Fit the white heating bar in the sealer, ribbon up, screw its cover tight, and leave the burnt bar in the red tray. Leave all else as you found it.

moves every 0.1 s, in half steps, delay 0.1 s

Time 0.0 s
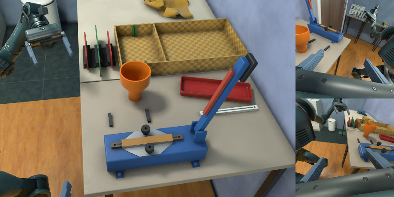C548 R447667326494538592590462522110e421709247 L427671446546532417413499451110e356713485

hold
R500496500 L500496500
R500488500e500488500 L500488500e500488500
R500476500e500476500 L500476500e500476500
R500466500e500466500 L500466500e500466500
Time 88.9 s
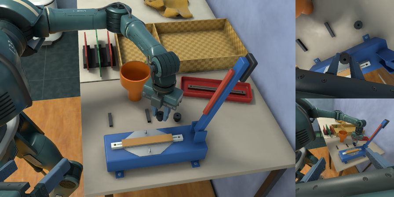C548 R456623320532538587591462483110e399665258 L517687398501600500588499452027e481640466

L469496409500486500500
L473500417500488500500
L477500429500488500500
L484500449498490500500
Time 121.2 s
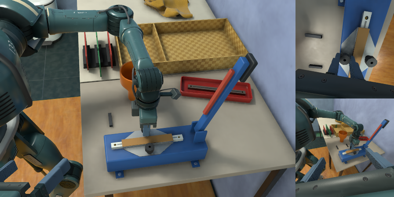C548 R456623320532538587591462483110e399665258 L506693390500600500497500400025e482639462

L498500502500610500500
L498500502500608500500
L498500502500608500500
L498500502500610500500
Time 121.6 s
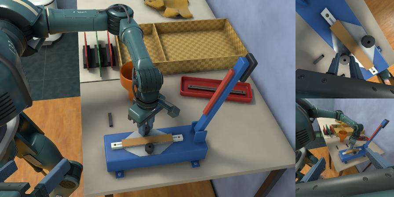C548 R456623320532538587591462483110e399665258 L506693390500600500425500434025e482638462

L498500502500608498500
L500500502500608498500
L500500502500610500500
L500500502500608498500
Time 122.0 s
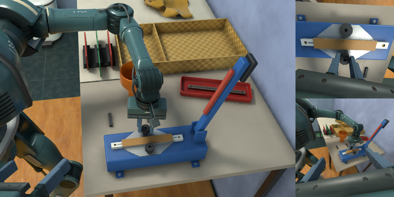C548 R456623320532538587591462483110e399665258 L506693390500600500401500511025e482638462

L500500502498608498500
L500500502498608500500
L500500500498608498500
L500500500498610498500e500490504
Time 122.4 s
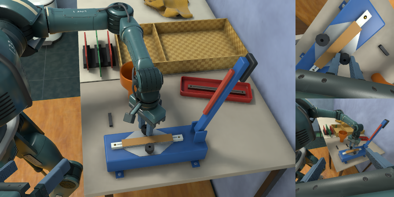C548 R456623320532538587591462483110e399665258 L506693390500600500441500581025e482637462

L500500500498610500500
L500500500498608500500
L500500500498608500500
L500500500498608500500
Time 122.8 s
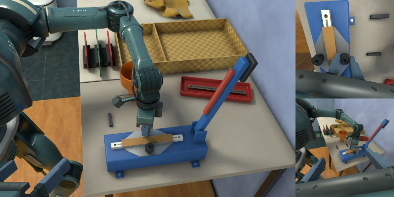C548 R456623320532538587591462483110e399665258 L506693390500600500520500598025e482636462

L500500500498608500500
L500500500498594500514
L500500500498518500500
L500500500500434500500
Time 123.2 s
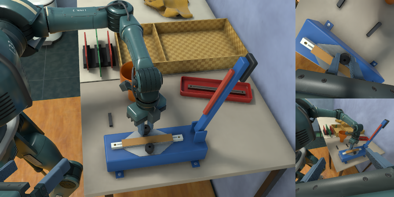C548 R456623320532538587591462483110e399665258 L506693390500600500583500555029e482635462

L500500500500398500500
L500500500500392500500
L500500500498392502500
L500500500498390500500
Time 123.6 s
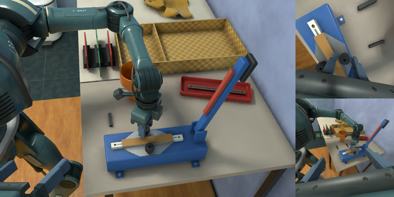C548 R456623320532538587591462483110e399665258 L506693390501600500534500594039e482636462

L500500500500390500500e500498500
L500500500500392502500
L500500500500392500500
L500500500500392500500
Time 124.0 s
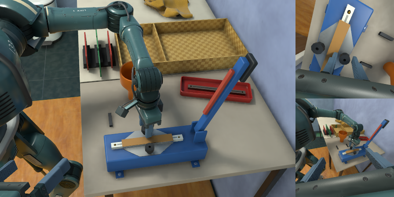C548 R456623320532538587591462483110e399665258 L506693390500600499454501589039e482636462

L500500500500392500500
L500500500500390500500
L500500500500390500500
L500500500500392500500
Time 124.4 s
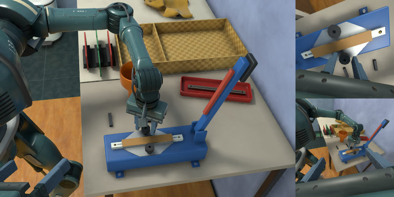C548 R456623320532538587591462483110e399665258 L506693390501600500403501525039e482637462

L500500500500392500500
L500500500498392500500e500498502
L500500500498392500500
L500500500500390502500
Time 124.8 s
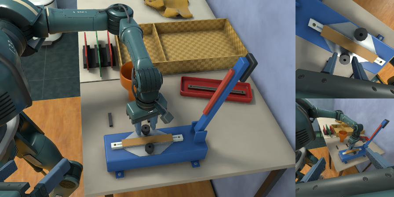C548 R456623320532538587591462483110e399665258 L506693390501600500416500446039e482638462

L500500500500390502500
L500500500500392500500
L500500500500392500500
L500500500500392500500
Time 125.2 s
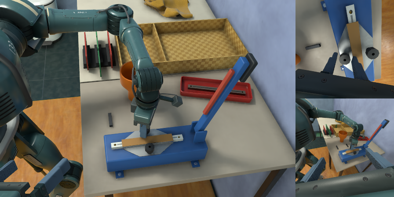C548 R456623320532538587591462483110e399665258 L506693390500600499483499401039e482639462

L500500500500392500500
L500500500500392502500
L500502500500390502500
L500500500500390500500
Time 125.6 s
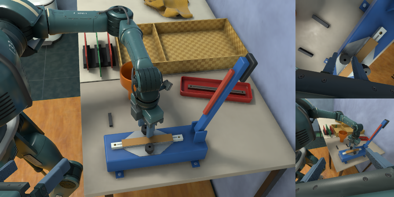C548 R456623320532538587591462483110e399665258 L506693390500600499561499421039e482640462

L500500500500392500500
L500500500500400500478
L500500500500438500500
L498500500500478502500
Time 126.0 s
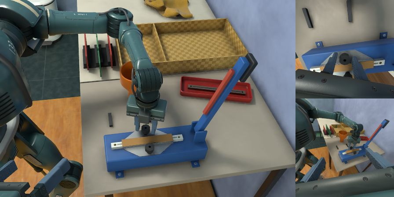C548 R456623320532538587591462483110e399665258 L506693390501600499599499490036e482642462

hold
hold
hold
hold
L500500500500546502500
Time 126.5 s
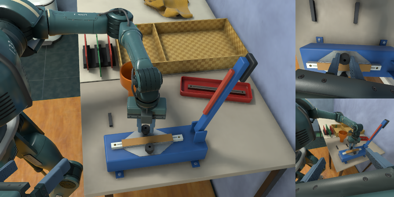C548 R456623320532538587591462483110e399665258 L506693390501600499600499499026e482642462

L500500500500594500500
L498500500500608500500
L498500500500608500500
L498500500500608500500e502486498
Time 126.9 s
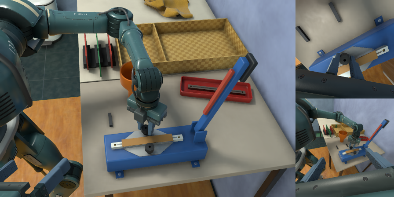C548 R456623320532538587591462483110e399665258 L506693390501600499579499439026e482641462

L498500500500608500500
L498500500500610500500
L498500500500610498500
L498500500500608498500
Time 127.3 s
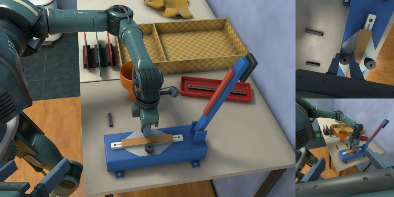C548 R456623320532538587591462483110e399665258 L506693390500600499508499400026e482639462

L498500500500608498500
L498500502500610498500
L498500502500610498500
L498500502500610498500
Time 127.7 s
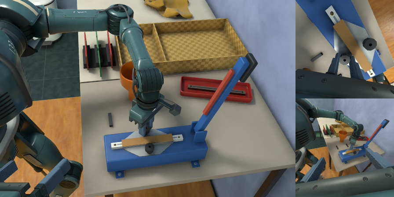C548 R456623320532538587591462483110e399665258 L506693390500600500432500427026e482639462

L498500502500610498500
L500500502498608498500
L500500502498608498500
L500500502498610498500
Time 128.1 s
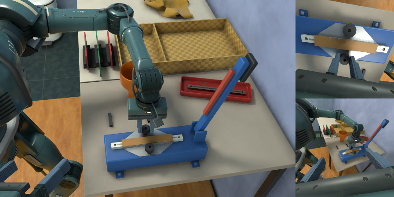C548 R456623320532538587591462483110e399665258 L506693390500600500400500501026e482638462

L500500502500610498500
L500500502500608498500
L500500502498608500500
L500500502498608500500
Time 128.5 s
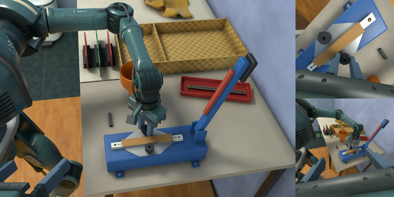C548 R456623320532538587591462483110e399665258 L506693390500600500434500575026e482637462

L500500500498608498500
L500500500498610500500
L500502500498610500500e500492502
L500502500498608500500
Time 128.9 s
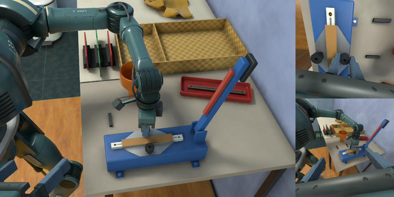C548 R456623320532538587591462483110e399665258 L506693390500600500511500599026e482637461

L500502500498608500500
L500502500498610500500
L500502500498594500513
L500502500498518500500
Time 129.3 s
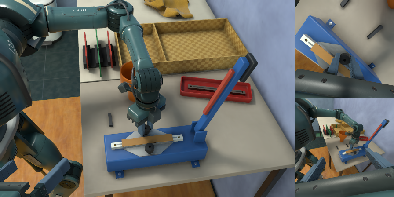C548 R456623320532538587591462483110e399665258 L506693390501600500580499560026e482635462

L500500500498436500500
L500498500498400500500
L500500500500394500500
L500500500500394502500
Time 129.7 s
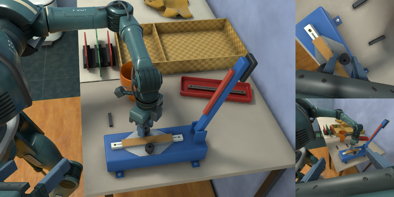C548 R456623320532538587591462483110e399665258 L506693390501600500546500589039e482636462

L500500500500394502500
L500500500500394500500
L500500500500394500500
L500500500500394500500e500496502
